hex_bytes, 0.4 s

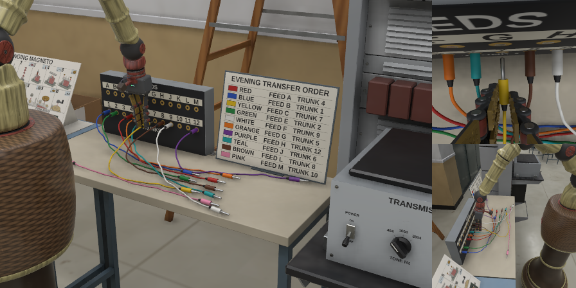R -265 693 1990, 7 99 11, 85 0 -53, 13. Base. Camera 803, 0 36 93, 100 1 0

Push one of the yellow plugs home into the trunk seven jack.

8F880180E800800800FFF800800800
